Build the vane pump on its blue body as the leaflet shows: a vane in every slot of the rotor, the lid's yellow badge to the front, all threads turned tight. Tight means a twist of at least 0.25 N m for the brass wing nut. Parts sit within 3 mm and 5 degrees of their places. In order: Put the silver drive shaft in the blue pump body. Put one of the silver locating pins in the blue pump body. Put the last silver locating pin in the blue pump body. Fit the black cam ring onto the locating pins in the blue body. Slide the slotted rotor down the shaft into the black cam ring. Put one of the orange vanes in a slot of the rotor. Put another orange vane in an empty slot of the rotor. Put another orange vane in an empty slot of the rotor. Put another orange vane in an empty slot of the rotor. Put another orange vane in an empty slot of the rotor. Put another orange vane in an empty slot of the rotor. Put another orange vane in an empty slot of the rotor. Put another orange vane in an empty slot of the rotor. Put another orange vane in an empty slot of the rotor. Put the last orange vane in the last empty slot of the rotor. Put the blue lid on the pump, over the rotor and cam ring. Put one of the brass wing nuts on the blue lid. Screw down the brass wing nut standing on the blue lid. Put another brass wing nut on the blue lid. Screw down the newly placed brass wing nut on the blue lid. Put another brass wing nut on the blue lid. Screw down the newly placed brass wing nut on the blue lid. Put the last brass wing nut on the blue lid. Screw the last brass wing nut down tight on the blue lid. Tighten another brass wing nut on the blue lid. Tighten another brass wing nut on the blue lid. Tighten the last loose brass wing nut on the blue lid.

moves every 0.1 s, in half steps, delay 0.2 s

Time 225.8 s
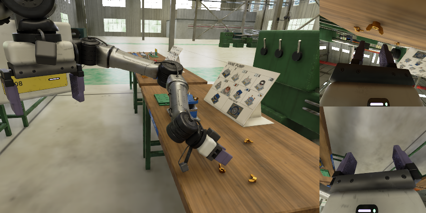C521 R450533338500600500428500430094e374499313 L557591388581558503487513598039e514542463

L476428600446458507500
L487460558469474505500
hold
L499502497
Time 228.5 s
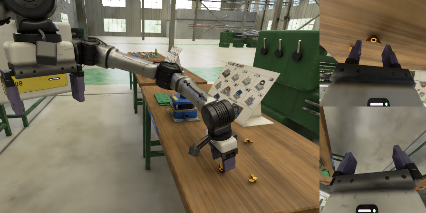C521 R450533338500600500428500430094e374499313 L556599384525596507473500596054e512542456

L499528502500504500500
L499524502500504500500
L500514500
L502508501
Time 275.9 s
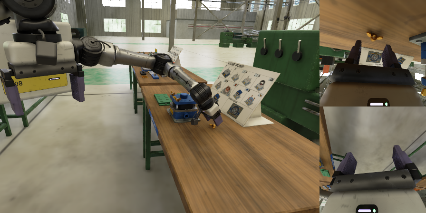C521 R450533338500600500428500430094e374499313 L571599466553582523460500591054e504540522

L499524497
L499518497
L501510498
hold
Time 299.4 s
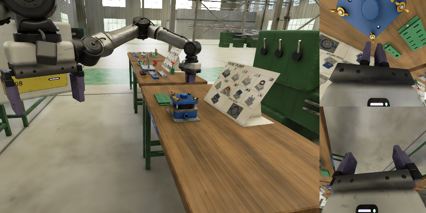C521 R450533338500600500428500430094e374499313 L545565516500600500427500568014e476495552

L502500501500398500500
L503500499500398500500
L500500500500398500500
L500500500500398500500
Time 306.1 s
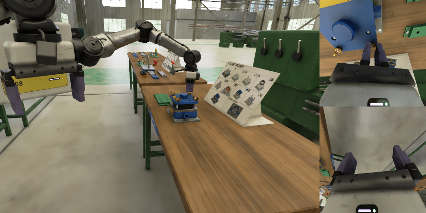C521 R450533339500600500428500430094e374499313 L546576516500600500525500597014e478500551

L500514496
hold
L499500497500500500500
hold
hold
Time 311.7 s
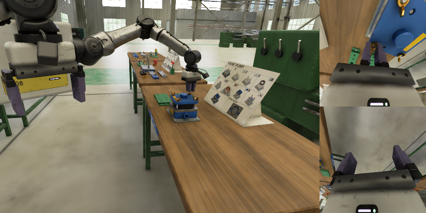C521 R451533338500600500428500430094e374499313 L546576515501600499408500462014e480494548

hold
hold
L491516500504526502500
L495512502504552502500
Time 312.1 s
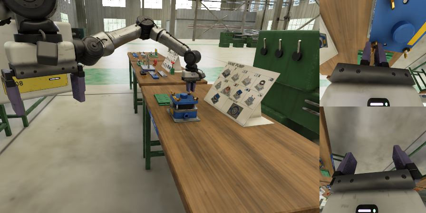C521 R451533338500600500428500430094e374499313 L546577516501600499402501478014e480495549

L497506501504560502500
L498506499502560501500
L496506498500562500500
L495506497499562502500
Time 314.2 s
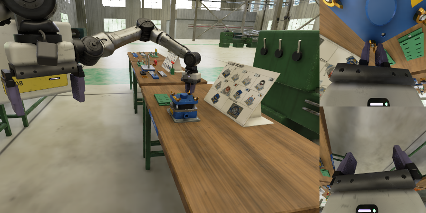C521 R450533339500600500428500430094e374499313 L546579517501600502419499559018e480498550

L492498480494538504500
L491498482495536502500
L496502494500500500500
hold
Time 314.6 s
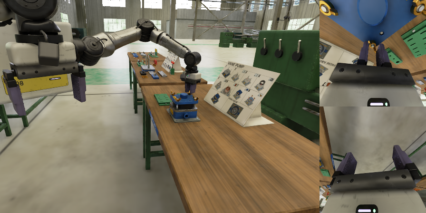C521 R451533339500600500428500430094e374499313 L547578517501600501433500574023e480499550

hold
hold
hold
L499502497500500500493
L499502497500500500504
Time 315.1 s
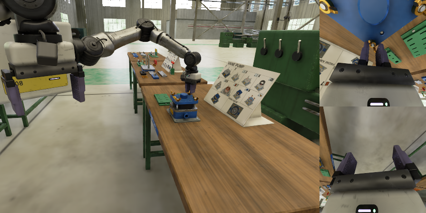C521 R450533339500600500428500430094e374499313 L547578517501600502428499569020e480498550

hold
hold
hold
L500500500500500500500
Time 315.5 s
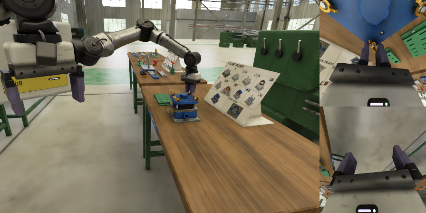C521 R450533338500600500428500430094e373499313 L547578518501600502427499568020e480498550

hold
L500500500500502500504
hold
L499500497497500501510
L496502494497486501500
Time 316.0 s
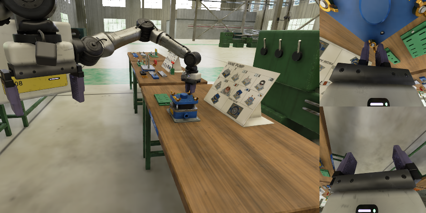C521 R450533338500600500428500430094e374499313 L547579518501600502426499567019e480498550

L495500491497472501500
L496490489497470501504
L499482497500474500500
L501486503500486500500
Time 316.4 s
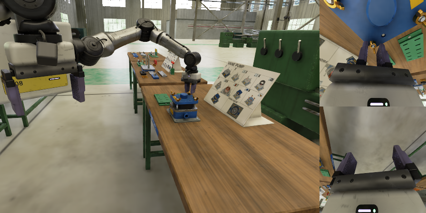C521 R450533338500600500428500430094e374499313 L546578516500600501417500556029e480498550

hold
hold
hold
hold
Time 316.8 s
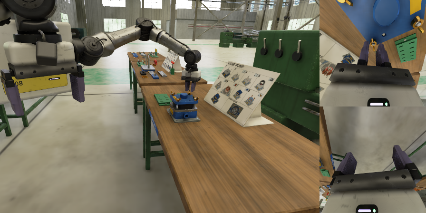C521 R450533338500600500428500430094e374499313 L546576517500600500412500548021e479497550

hold
L496484494500492500493
L490472484500480500500
L478478467500456500500
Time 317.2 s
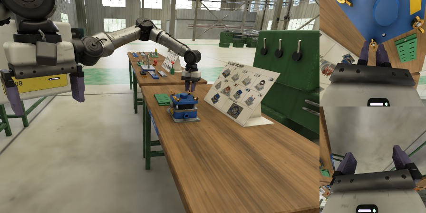C521 R450533338500600500428500430094e374499313 L546576516500600500412500548021e479497550

L465494449500432500500
L457500437500416500500
L454500431500408500500
L453500428500406500500
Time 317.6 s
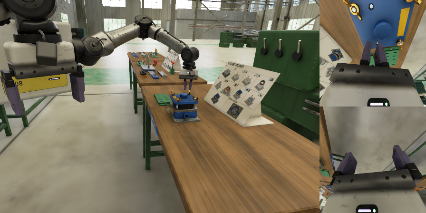C521 R450533338500600500428500430094e374499313 L539572506500600501400500502014e478493549

L453500428498406499500
L460500440497418501500
L471500455499438502500
L482508473499462502500
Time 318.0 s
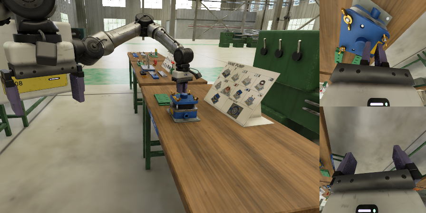C521 R450533338500600500428500430094e374499313 L530572493501600501417501445014e480491547

L492520489
L498520499500496500500
L500508500
hold
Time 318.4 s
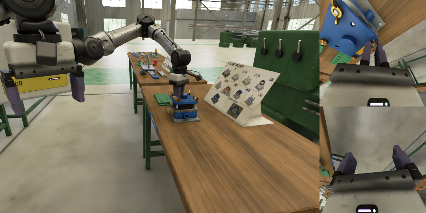C521 R450533338500600500428500430094e374499313 L527575488500600500432500427014e482492546

hold
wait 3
L500506500500492500500
L498512499500484500500
L497514496498480499500
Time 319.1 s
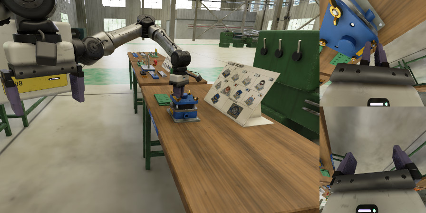C521 R450533338500600500428500430094e374499313 L527575488500600500432500427014e482493546

L497512496
L498508499500530500500
L499502502500574500500
L502500501500594500500
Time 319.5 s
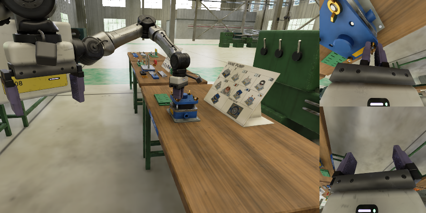C521 R450533338500600500428500430094e374499313 L527578487500600500441500419014e483494545

L500500500500598500500
L500500500500600500500
L500500500500598500500
L500500500500586500497
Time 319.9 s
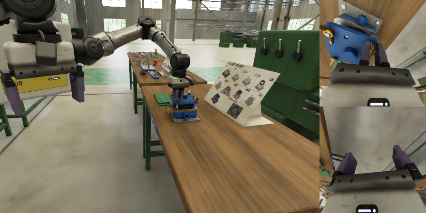C521 R450533338500600500428500430094e374499313 L526578487500600500402500479017e483495546

L500498500500574500500
L500498500500570500500
L500498500500568500500
L500500500500568500500
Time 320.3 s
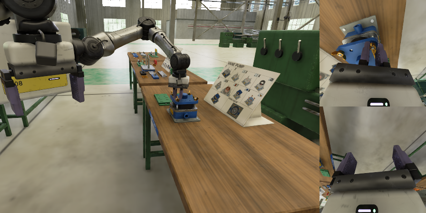C521 R450533338500600500428500430094e374499313 L526578487499600500405500532018e483496546

L500500500500564500500
L500500500500542500500
hold
hold
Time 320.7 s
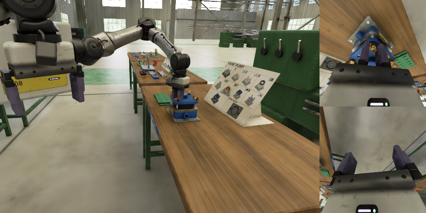C521 R450533338500600500428500430094e374499313 L526578487499600500430500572021e483496547

L500500500500486500510
L501498498500468500500
L501488498500466500500
L500480500498474499505
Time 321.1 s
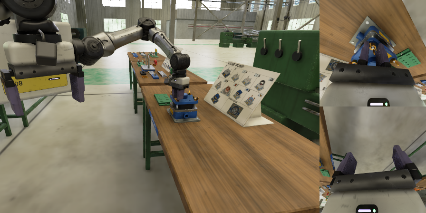C521 R450533338500600500428500430094e374499313 L526578487499600500430500572020e483496547

L502482501498486499500
L502494501500496500500
L500500500
hold
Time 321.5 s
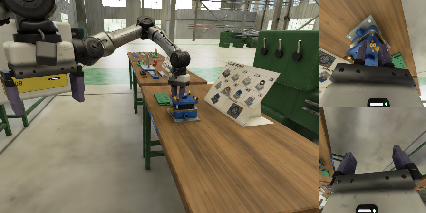C521 R450533338500600500428500430094e374499313 L526575487500600499417500556031e482495547

hold
hold
L499478511500488500492
L497460525501472498500
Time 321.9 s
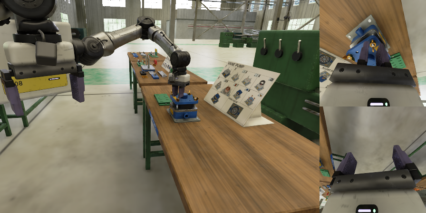C521 R450533338500600500428500430094e374499313 L526575487500600499417500556022e482495547

L492466547501448498500
L488484565500426500500
L485494577500414500500
L485500577502414501500
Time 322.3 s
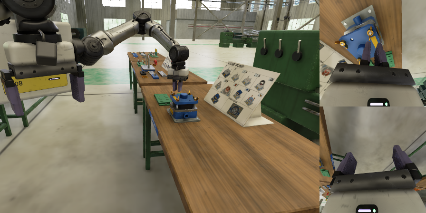C521 R450533338500600500428500430094e374499313 L525569497501600500403500522014e474485549

L488512561502430501500
L493522541500452500500
L498528521500474500500
L499528506
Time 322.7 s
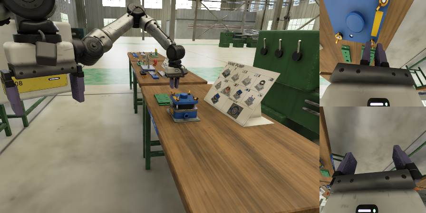C521 R450533338500600500428500430094e374499313 L522571509500600501404500474014e468479550

L500520500
hold
L499500502500500500500
hold
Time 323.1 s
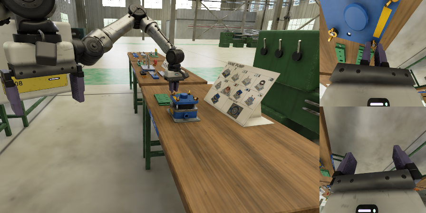C521 R450533338500600500428500430094e374499313 L522575511500600501406500467014e469481550

hold
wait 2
L500506500500490500500
L499510497500480500500
L499512497500476500500
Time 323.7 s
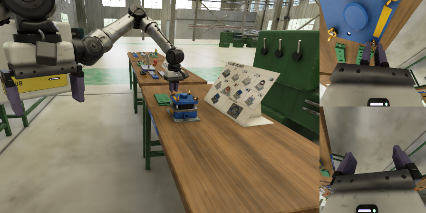C521 R450533338500600500428500430094e374499313 L522575511500600501406500467014e469480550

L498512499498484499500
L498508499498528499500
L498502499500576500500
L500500500500598500500
